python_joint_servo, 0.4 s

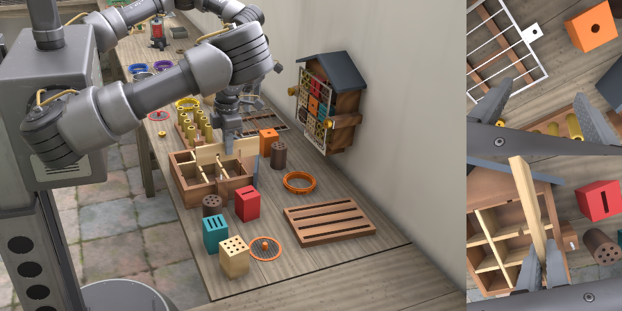R joints 111 4 -106 107 -70 15 8, 449 -29 961, 0 0 -100, 10 -100 0, 7. L joints 112 24 -125 84 -66 23 110, 599 262 948, 0 0 -100, -61 -79 0, 76. Torso joints 702. Base. Camera 231 -1013 1585, 19 82 -54, 97 -23 0
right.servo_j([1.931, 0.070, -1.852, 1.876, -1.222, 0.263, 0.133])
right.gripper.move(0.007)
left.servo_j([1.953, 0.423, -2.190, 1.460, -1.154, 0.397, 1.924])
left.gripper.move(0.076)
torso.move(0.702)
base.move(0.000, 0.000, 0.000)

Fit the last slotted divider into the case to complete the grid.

right.servo_j([1.868, -0.043, -1.836, 1.907, -1.211, 0.185, 0.262])
right.gripper.move(0.000)
left.servo_j([1.952, 0.421, -2.190, 1.458, -1.154, 0.397, 1.924])
